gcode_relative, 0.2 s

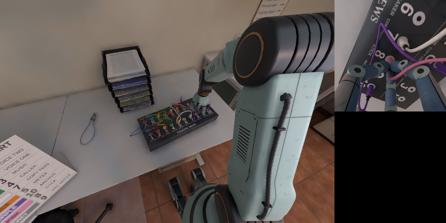R 412 -151 829, 0 0 -100, 99 15 0, 4, tips 0 -11 146, 8 4 145, -8 6 145. Base. Camera 53 185 1393, 58 -21 -79, -34 -94 0

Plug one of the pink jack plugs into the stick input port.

G91 G1 X0.1 Y0.3 Z12.5 A0.0 B0.0 C0.0 S23.1
M100 (thumb) 0.0 -6.3 0.9
M100 (index) 6.3 3.5 1.3
M100 (middle) -6.3 3.9 1.5
